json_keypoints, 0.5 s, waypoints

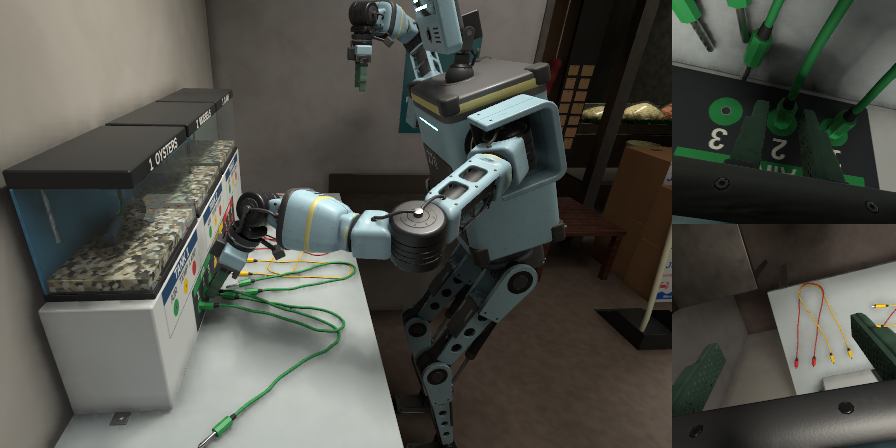R 295 -316 401, 0 0 -100, 0 100 0, 110. L 671 330 56, 51 1 -86, -1 100 1, 27. Base. Camera 479 1061 545, -8 -90 -42, -100 7 3
{"right": {"points": [294.7, -316.1, 520.9, 294.7, -381.0, 400.9, 294.7, -251.0, 401.0]}, "left": {"points": [610.2, 329.2, 159.1, 671.2, 354.0, 56.0, 671.7, 306.8, 55.7]}, "base": [0.0, 0.0, 0.000]}

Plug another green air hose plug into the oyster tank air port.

{"right": {"points": [294.6, -316.1, 520.9, 294.5, -381.0, 400.9, 294.6, -251.0, 401.0]}, "left": {"points": [536.3, 332.4, 192.4, 610.1, 349.2, 96.4, 605.2, 302.3, 96.0]}, "base": [0.1, 0.0, 0.000]}
